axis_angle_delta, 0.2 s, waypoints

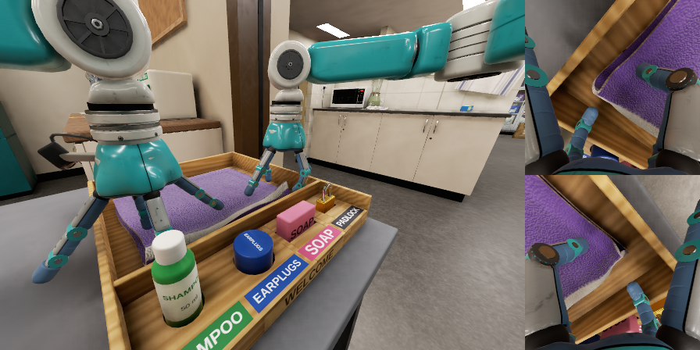R 445 -273 46, -1 0 -100, -98 -21 1, 62, tips 0 -42 123, 93 0 111, 0 34 123, -93 0 111. L 395 -30 44, 1 1 -100, 98 21 1, 61, tips 0 41 123, 94 0 110, 0 -34 123, -93 0 111. Base. Camera 159 -48 206, 80 -48 -37, -52 -86 0

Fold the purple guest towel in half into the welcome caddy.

right position: -0.3 2.2 1.7; rotation: 0.01 0.09 -1.00 0.5; gripper: 7.1; thumb: 0.0 0.1 0.0; index: 0.2 0.0 -0.3; middle: 0.0 1.0 0.0; ring: -0.3 0.0 -0.3
left position: 0.1 1.5 2.3; rotation: 0.01 0.67 -0.74 0.1; gripper: 7.1; thumb: 0.0 0.1 0.0; index: 0.2 0.0 -0.2; middle: 0.0 -1.0 0.0; ring: -0.4 0.0 -0.3
base: 0.0 0.0 0.0
